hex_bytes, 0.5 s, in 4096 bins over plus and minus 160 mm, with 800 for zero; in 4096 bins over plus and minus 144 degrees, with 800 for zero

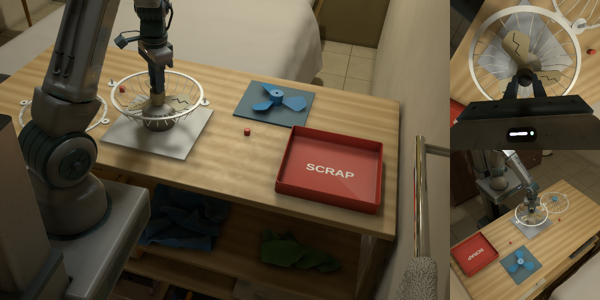R -157 673 1101, 1 100 0, -54 0 84, 28. Base. Camera 816, 3 63 78, 100 -4 0

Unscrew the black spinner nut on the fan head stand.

800800800801800811A2B800800800
